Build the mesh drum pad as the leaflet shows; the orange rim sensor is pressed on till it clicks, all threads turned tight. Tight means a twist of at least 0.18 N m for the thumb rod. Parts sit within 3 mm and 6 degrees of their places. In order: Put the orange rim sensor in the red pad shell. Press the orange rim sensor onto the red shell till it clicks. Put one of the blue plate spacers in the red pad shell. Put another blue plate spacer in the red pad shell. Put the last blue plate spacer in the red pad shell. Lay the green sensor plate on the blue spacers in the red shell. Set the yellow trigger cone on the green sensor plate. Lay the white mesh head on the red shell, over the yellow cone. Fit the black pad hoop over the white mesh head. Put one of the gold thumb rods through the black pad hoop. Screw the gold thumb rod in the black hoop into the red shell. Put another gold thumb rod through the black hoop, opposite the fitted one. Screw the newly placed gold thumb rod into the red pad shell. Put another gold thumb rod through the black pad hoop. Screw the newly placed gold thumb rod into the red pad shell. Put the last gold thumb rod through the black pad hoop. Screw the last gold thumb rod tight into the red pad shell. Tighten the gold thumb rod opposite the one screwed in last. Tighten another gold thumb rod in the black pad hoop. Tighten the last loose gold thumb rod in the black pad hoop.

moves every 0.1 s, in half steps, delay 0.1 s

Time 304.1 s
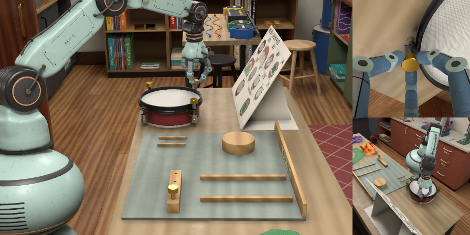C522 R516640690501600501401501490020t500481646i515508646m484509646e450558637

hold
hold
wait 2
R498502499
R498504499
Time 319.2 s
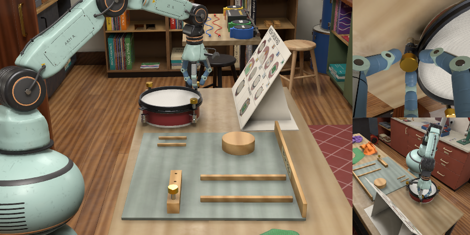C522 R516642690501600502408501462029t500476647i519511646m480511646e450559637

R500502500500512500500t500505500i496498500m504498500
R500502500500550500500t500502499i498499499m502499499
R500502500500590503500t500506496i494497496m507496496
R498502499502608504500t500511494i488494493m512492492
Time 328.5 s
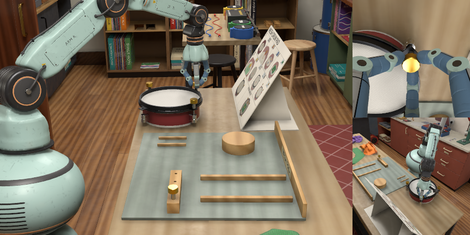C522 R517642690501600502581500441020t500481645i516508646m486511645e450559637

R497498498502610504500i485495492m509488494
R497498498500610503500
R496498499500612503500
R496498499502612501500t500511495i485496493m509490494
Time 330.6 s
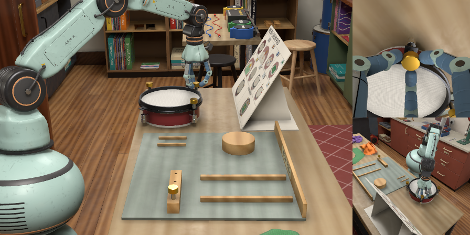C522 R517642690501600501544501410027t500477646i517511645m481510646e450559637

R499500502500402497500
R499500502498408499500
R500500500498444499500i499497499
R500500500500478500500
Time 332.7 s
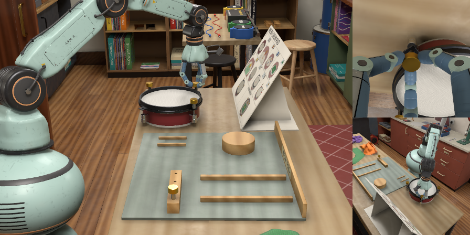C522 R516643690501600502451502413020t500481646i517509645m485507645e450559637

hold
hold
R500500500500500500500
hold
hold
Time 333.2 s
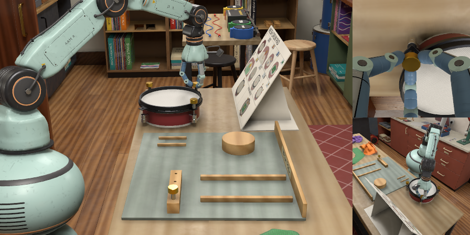C522 R516643691501600502442502418020t500481646i517509645m485507645e450559638

hold
R500500500500500500500
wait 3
R500500497500496500500t500507497i492495497m507496497
R501498496500492500500t500502499i498499499m502499499
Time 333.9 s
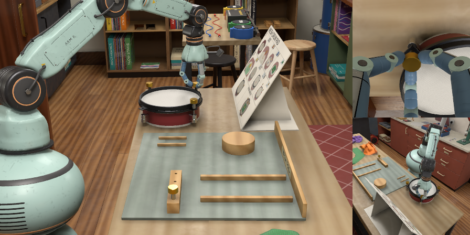C522 R516643691501600502443502418020t500482646i517509645m485508645e450559638

R501498496500486500500t500499500i501501500m499501500
R501500496500484500500t500498500i502501500m498502500
R500500497500488500500i502501500
Ri501500500
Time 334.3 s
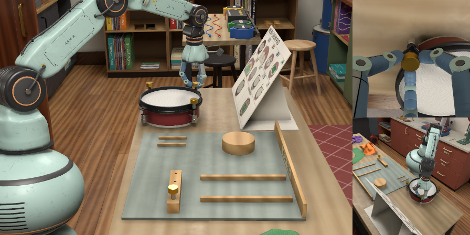C522 R517643690501600502451502413025t500478646i518510645m483508645e450559637

Ri499500500
Rt500501499i499499500
R500496500t500500499i501500500
R500480500i501500500
R500460497500498500500
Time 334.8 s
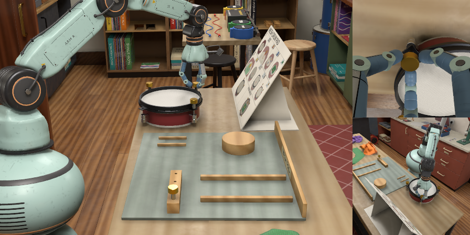C522 R516642690501600502452502412025t500478646i518510645m483509645e450559637

R498438486503490492500
R497424470508482486500t500499501i501501501m497502501
R492432450510478480500t500498501i502502501m496503501
R490446436511476475500t500498501
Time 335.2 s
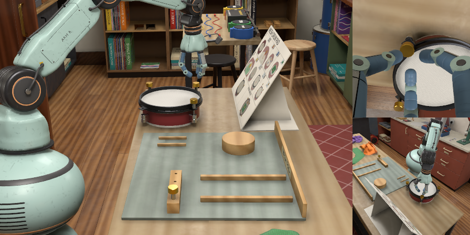C522 R516630687506600505458507409026t500478645i519510645m482509645e445550633

R487458426509476474500
R486464418506476472500
R487472413501478471500t500499500i501501500
R487476406500478470500
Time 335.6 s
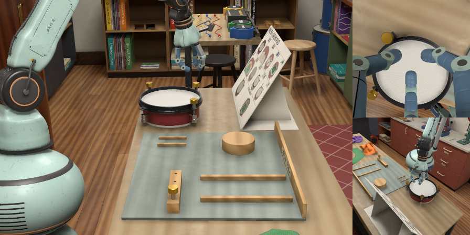C522 R515621672523596515478520404032t500476646i521512646m479512646e431532620

R485478402497478470500
R486480398493478470500
R485484395489478472500
R484488394485480474500
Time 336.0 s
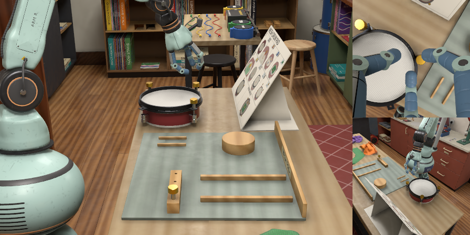C522 R512616651541589519500522402033t500475646i521513646m479512646e416522609

R485490392481482476500
R487492393478482479500
R487494393475484484500
R486494391471484486500
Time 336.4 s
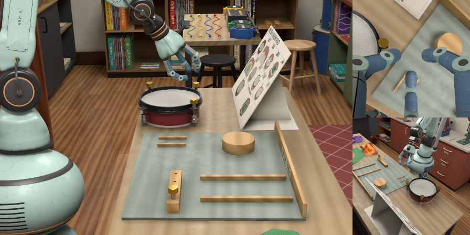C522 R510613628555582517517509402033t500475646i521513646m479512646e403517601

R486496391470484490500
R486500391469484495500
R488502392467486501500
R489504390466486505500
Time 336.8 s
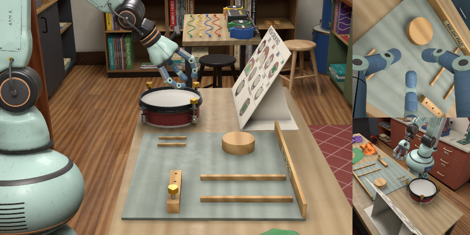C522 R507612605560580507529487405033t500475646i521513646m479512646e397516599

R491506391468484509500
R489508390469484512500
R489510393473484517500
R489512393473482523500
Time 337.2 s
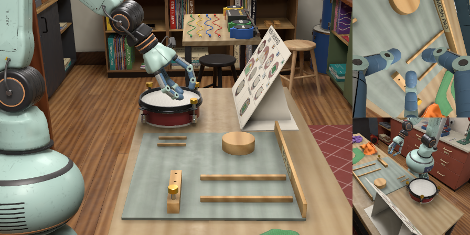C522 R505613581556583495541467415033t500475646i521513646m479512646e397516598

R491512394477480525500
R491516394480480527500
R491520397486480529500
R493522401489480532500
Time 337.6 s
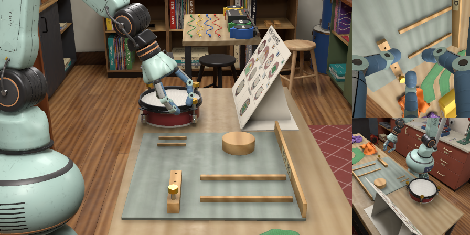C522 R502616558543590488559463428033t500475646i521513646m479512646e406517594

R493524405492478531500
R491528407497478530500
R492534412501478528500
R494540416504476528500
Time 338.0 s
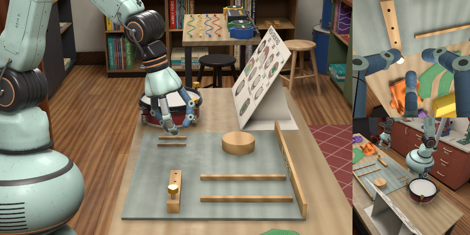C522 R500621537524597490577475441033t500475646i521513646m479512646e420520583

R496550425505474526500
R495558436508474523500
R494558454507478518500
R497548473506484512500
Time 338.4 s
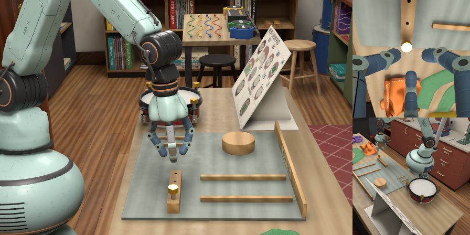C522 R498631521506600497590494457033t500475646i521513646m479512646e435527568

R499528487502492507500
R500510497
hold
hold
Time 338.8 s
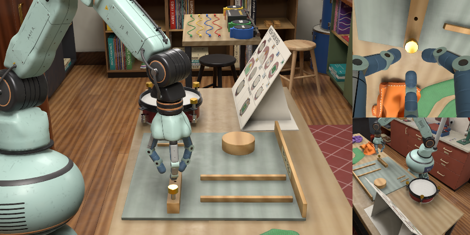C522 R498638517500600500593500463033t500475646i521513646m479512646e440531562

R500526503
R501554506
R499558504
R499546502
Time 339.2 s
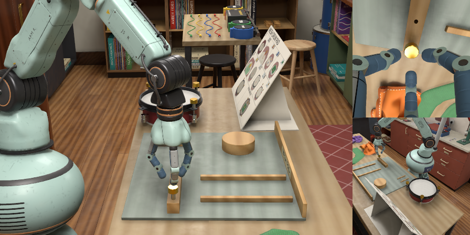C522 R498644518500600500593500463033t500475646i521513646m479512646e442533562

R500524500
hold
hold
Rt500504500i497498500m503498500
hold
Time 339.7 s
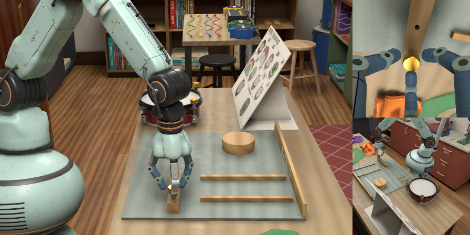C522 R498650518500600500593500463033t500475646i521513646m479512646e445535560

Rt500504500m503498500
Rt500504500i497498500m504498500
Rt500504500i497498500
Rt500504500i497498500m504498500
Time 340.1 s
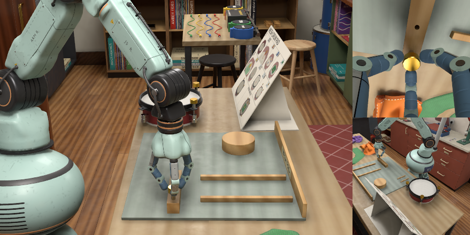C522 R498650518500600500593500463025t500480646i518511646m482510646e444535560

Rt500499500i499499500m499501500
Rt500505498i494496497m507496497
Rt500511495i487492493m514492493
Rt500513494i484491492m517490491
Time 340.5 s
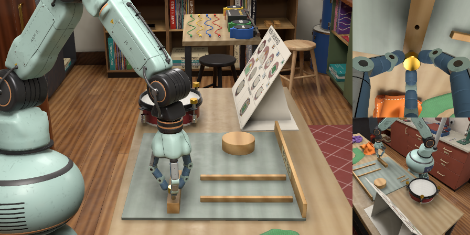C522 R498650518500600500593500463022t500482646i517510646m484509646e444535560

Rt500510495i488493494m512493493
hold
hold
Rm512493494
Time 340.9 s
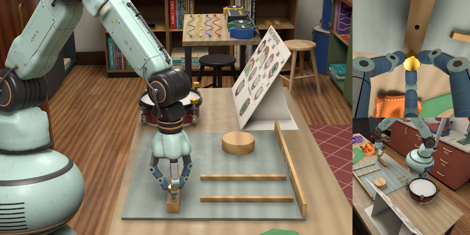C522 R498650518500600500593500463020t500483646i516509646m484509646e445535560

hold
R500492500
R500484500
R500476500
R499474502500498500500
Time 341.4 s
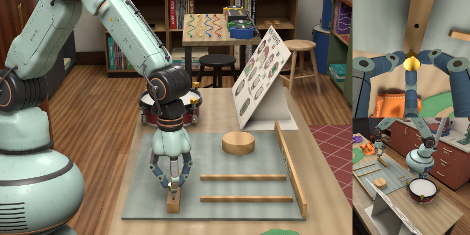C522 R498648518500600500593500463020t500483646i516509646m484509646e444534561

R500470500i487493493m513492493
R500468500t500511495i486492492m515491492
R500464500t500513494i484491491m517490491
R500462500t500514493i483490490m518490490
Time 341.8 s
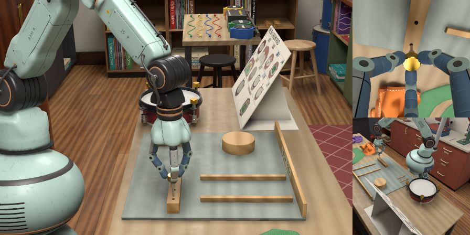C522 R498641518500600500593500464020t500483646i516509646m484509646e441532562

R500464500
R500470500
R500484500
R500494500
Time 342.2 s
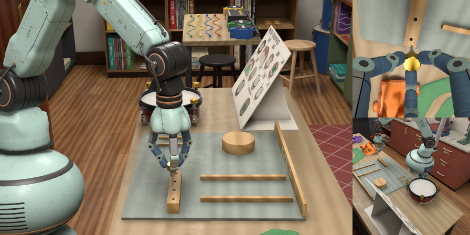C522 R498634518500600500593500464019t500483646i516509646m484509646e438530564

hold
hold
R498494509500492497500
R496488519496482495500
R492486538493474492500
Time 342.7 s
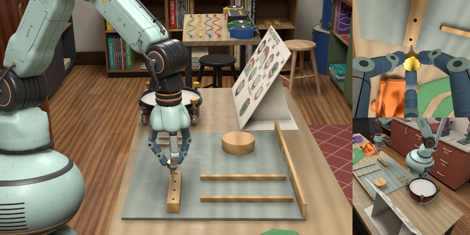C522 R498633519501600499595499468019t500483646i516509646m484509646e438529565

R487484558492470491500
R486484574493468490500
R484486583493466490500
R482488586493468490500
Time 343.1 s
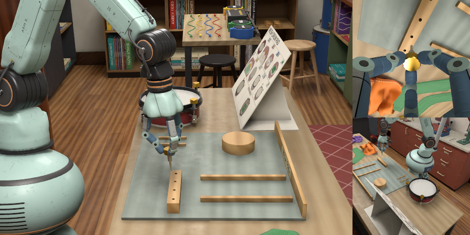C522 R495630532509599495599490490019t500483646i516509646m484509646e430523575

R480488592493466490500
R480488595493466492500
R482490599495468494500
R480490602498468493500
